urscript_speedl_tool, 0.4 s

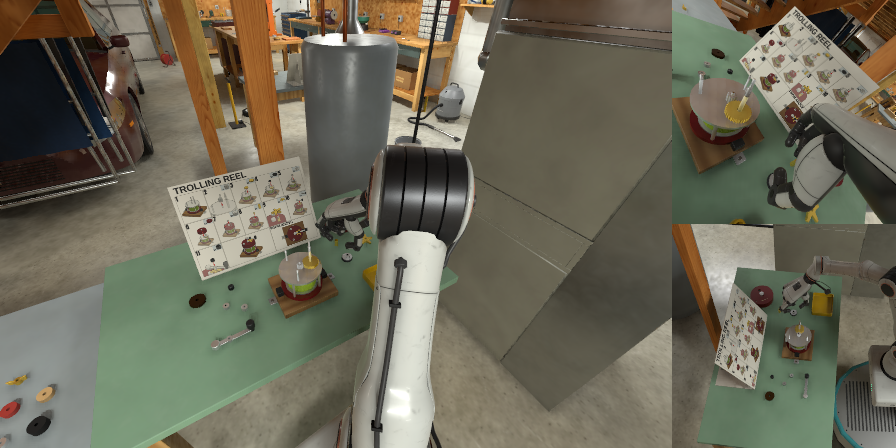R 11 632 668, -2 100 0, -85 -2 52, 26, tips 23 33 155, 23 100 157, 9 62 105, -14 57 94, -31 55 84. Base. Camera 722, 0 63 77, 100 0 0

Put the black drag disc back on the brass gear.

speedl(in_tool([-0.087, -0.022, 0.089, -0.01, 0.00, -0.01]), a=5)
rq_move(206)
set_thumb([0.000, 0.000, 0.000])
set_index([0.000, 0.000, 0.000])
set_middle([0.000, 0.000, 0.000])
set_ring([0.000, 0.000, 0.000])
set_little([0.000, 0.000, 0.000])
set_base([0.000, 0.000, 0.000])
